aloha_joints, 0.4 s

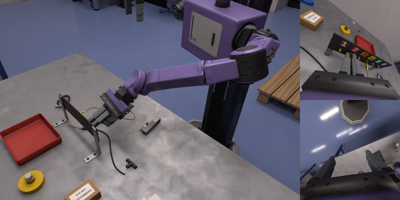R joints 154 42 61 107 97 118 -165, 393 -159 282, 0 0 -100, 0 100 0, 94. L joints 108 34 57 93 -133 -55 -43, 720 168 81, 89 1 -46, 22 -89 41, 8. Torso joints 666. Base. Camera 826 745 623, -38 -68 -63, -87 49 -1
[1.890, 0.602, 0.999, 1.617, -2.322, -0.952, -0.748, 0.08, 2.686, 0.727, 1.060, 1.860, 1.701, 2.058, -2.875, 1.00, 0.666, 0.000, 0.000, 0.000]

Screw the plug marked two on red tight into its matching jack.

[1.944, 0.179, 0.812, 1.350, -1.823, -1.477, -1.382, 0.00, 2.685, 0.723, 1.061, 1.857, 1.702, 2.059, -2.876, 1.00, 0.665, 0.000, 0.000, 0.000]
